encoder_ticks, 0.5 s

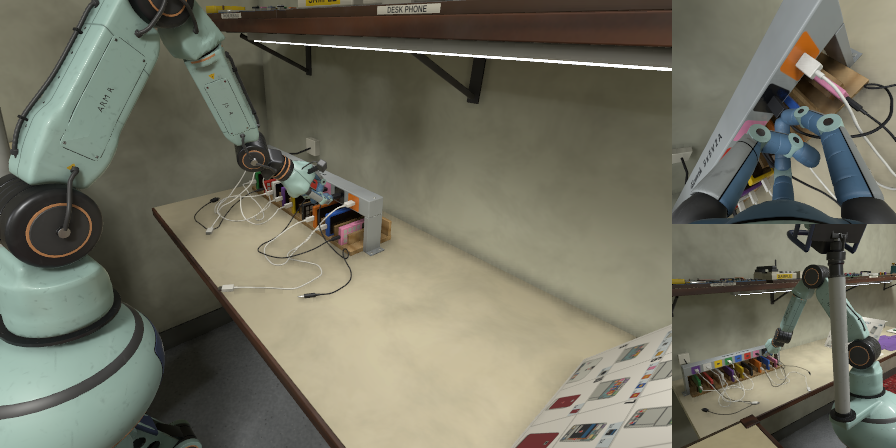R joints -16 25 123 40 -31 147, 568 89 133, 78 -10 -62, -62 -9 -78, 11, tips 0 29 103, 5 2 143, -5 1 141. Torso joints 287. Base. Camera 7 -655 536, 55 70 -46, 79 -62 1
1864,2329,3447,2506,1697,3726,11,0,29,103,5,2,143,-5,1,141,287,0,0,2048

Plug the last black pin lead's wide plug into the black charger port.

1864,2331,3444,2504,1697,3727,38,0,30,103,30,16,151,-16,10,148,287,0,0,2048
